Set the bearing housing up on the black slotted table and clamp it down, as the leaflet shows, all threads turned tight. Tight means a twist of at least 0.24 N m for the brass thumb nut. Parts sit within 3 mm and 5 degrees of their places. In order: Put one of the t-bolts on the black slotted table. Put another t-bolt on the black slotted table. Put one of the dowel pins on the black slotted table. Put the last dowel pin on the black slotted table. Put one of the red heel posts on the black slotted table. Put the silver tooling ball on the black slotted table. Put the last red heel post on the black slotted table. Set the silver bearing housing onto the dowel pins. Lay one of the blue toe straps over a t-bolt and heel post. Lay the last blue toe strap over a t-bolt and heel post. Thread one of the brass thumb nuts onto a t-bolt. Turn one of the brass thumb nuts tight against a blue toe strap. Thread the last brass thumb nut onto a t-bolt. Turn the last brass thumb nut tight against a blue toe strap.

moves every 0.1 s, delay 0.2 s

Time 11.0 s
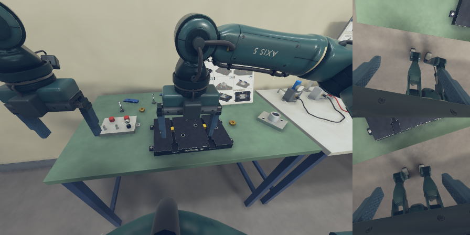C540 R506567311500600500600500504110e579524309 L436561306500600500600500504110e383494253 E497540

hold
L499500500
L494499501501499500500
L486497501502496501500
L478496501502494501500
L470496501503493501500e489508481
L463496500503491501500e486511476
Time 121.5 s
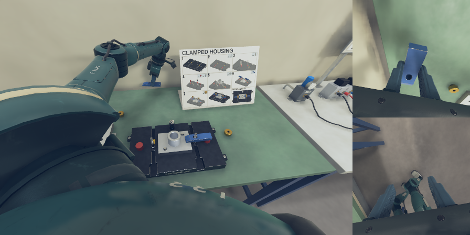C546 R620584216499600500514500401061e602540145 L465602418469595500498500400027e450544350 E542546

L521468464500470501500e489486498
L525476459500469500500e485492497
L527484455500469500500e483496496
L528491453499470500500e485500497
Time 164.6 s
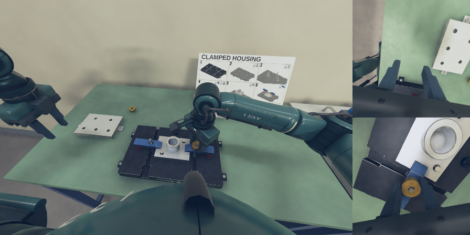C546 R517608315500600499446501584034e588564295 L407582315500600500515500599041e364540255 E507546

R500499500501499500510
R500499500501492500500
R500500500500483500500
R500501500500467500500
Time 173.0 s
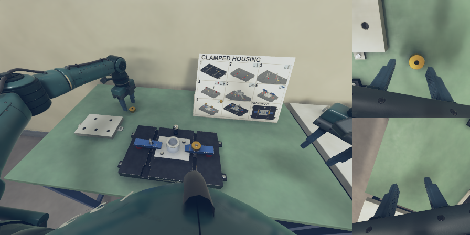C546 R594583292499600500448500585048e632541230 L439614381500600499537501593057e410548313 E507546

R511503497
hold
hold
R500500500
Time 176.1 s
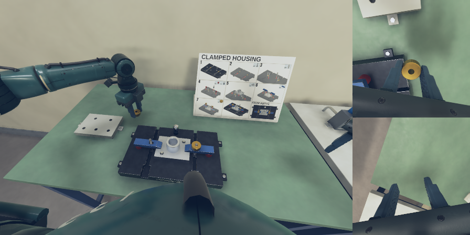C546 R605582289499600500448500585048e632539221 L456603354500600501549500587033e398542307 E507546

L527481453499506500500
L527482454499506500500
L525485458499505500500
L519492468500504500500
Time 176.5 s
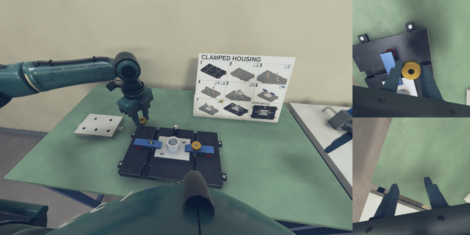C546 R605583289500600500448500585048e632539221 L467595334500600500556500583033e397539306 E507546

L513499478500503500500
L507501489
hold
hold
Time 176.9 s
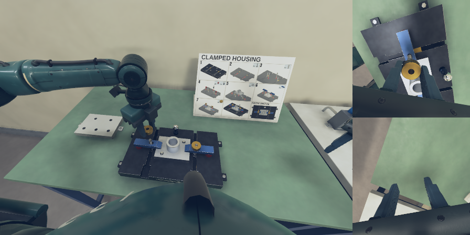C546 R605583289500600500448500585048e632539221 L474592322500600501560500580033e400537308 E507546

hold
L500501500
L500503500
L500504500
L500505499
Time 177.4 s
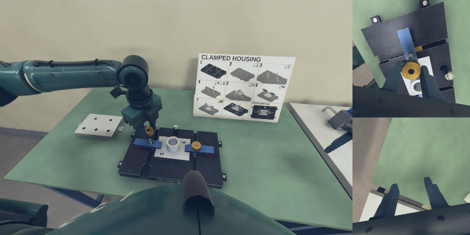C546 R605583289500600500448500585048e632539220 L474593321500600500560500580033e400538309 E507546

L499505499
L499505500
L500505500
L500505500499500499500e499499499
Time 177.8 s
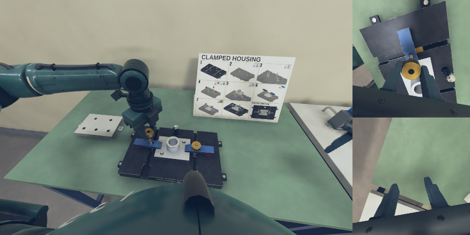C546 R605583289500600500448500585048e632539221 L474595321500600500560500580033e400539309 E507546

L500504499
L500504500500500500500
L500504500
L500505500
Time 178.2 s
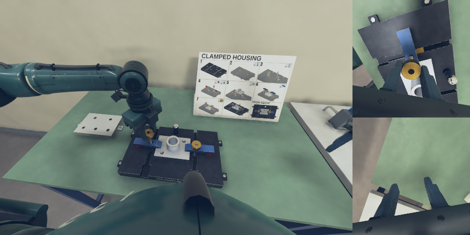C546 R605582289499600500448500585048e632539221 L474596321501600499560500580033e400538308 E507546

L500505500
L500505499
L500505499
L500505500
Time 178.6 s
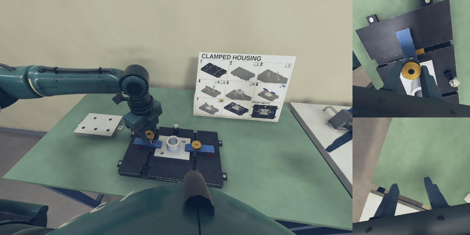C546 R605582289500600500448500585048e632539221 L474598321500600500560500580033e400539308 E507546

L500505500
L500505500
L500506500
L500506500
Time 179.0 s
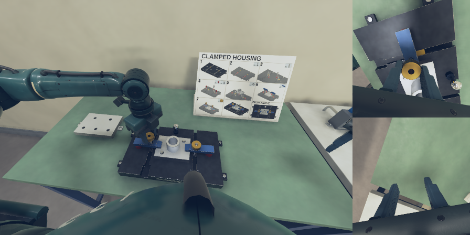C546 R605582289500600500448500585048e632539221 L474601321500600500560500580033e400540309 E507546

L500505500
L500505500
L500505500
L500505500
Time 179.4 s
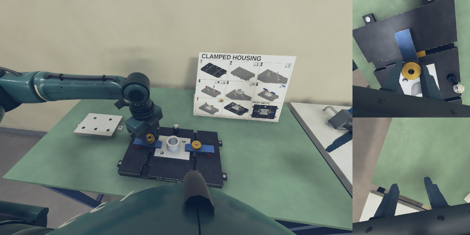C546 R605582289500600500448500585048e632539221 L474603321500600499560500580033e400541309 E507546

L500505500
L500500500
hold
hold
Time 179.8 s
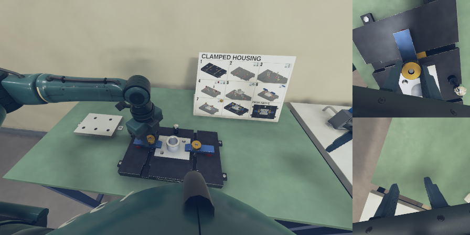C546 R605582289499600500448500585048e632539221 L474605321500600500560500580033e400542309 E507546

hold
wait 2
L500500500500522500500
L500500500500544499500
L500500500500553499500
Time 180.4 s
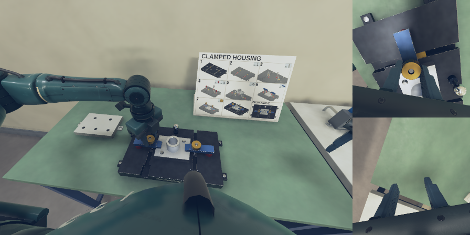C546 R605582289500600500448500585048e632539221 L474604321500600500560500580033e400542309 E507546

L500500500500553499500e500497500
L501500499500553500500
L501500499500553500500
L500499500500554499500
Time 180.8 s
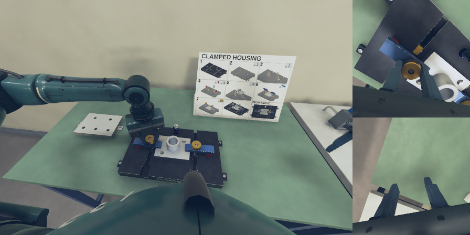C546 R605582289500600500448500585048e632539221 L474604321501600500598499521033e400542309 E507546

L500499500500554499500e500497500
L500499500500554499500
L500499500500553500500
L500499500500553500500
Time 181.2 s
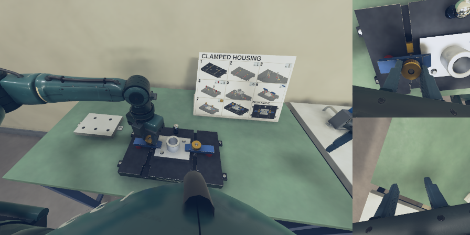C546 R605582289500600500448500585048e632539221 L474605321501600500584499446033e400542309 E507546

L500499500500554500500e501498501
L500499500500554499500
L500499500500553499500
L500499500500553500500e501498501
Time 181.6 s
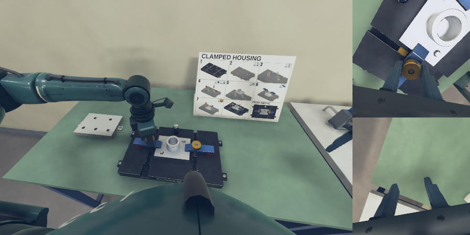C546 R605582289500600500448500585048e632539221 L474605321500600500520499402033e400541309 E507546

L500499500500554500500
L500499500500554499500e501496499
L500499500500553499500
L500499500501553499500
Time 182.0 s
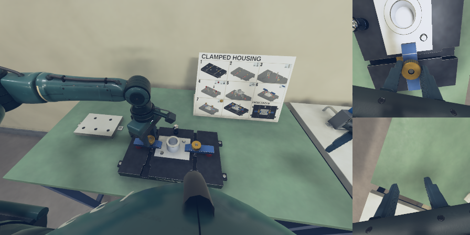C546 R605582289499600500448500585048e632539221 L474605321500600499444499417033e400541309 E507546

L500499500501553499500
Re500501500 L500499500500554499500e500497500
L500499500500554500500
L500499500501554500500
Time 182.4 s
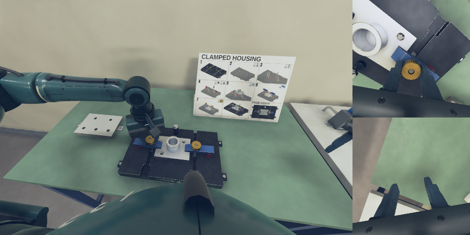C546 R605582289500600500448500585048e632539221 L474605321501600499402500481033e400541309 E507546

L500499500501549499500
L500499500500531499500
L500499500500512500500
hold
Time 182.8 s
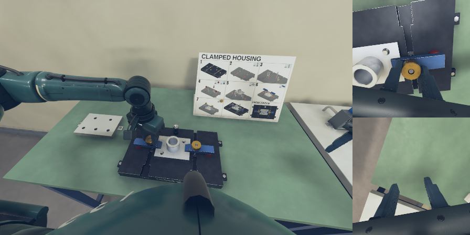C546 R605582289500600500448500585048e632539221 L474605321500600500416500555033e400540309 E507546

hold
L500500500500492500510
L500500500500482500500e501498500
L500500500500466500500
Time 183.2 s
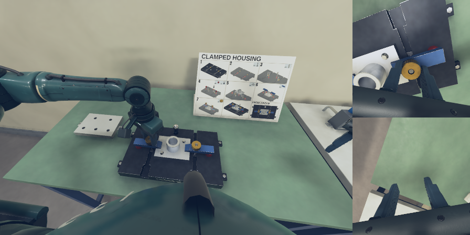C546 R605582289500600500448500585048e632539221 L474605321500600500422500562033e400541309 E507546

L500500500500452500500
L500500500500445501500e499500500
L500501500499444501500
L500500500500444501500
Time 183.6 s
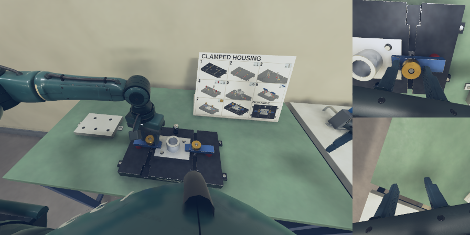C546 R605582289499600500448500585048e632539221 L474605321501600500402501521043e400540309 E507546

L500500500500444501500e500500500
L500500500500444500500
L500500500500444500500
L500500500500444500500e499501500
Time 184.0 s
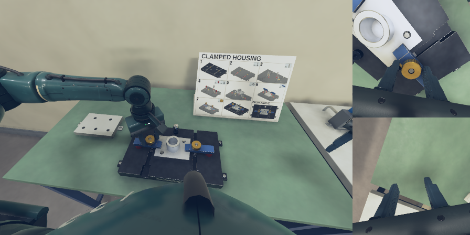C546 R605582289500600500448500585048e632539221 L474605321500600500418500442043e400541309 E507546

L500500500500444501500
L500500500499443501500
L500500500499444500500e500500500
L500500500500444500500
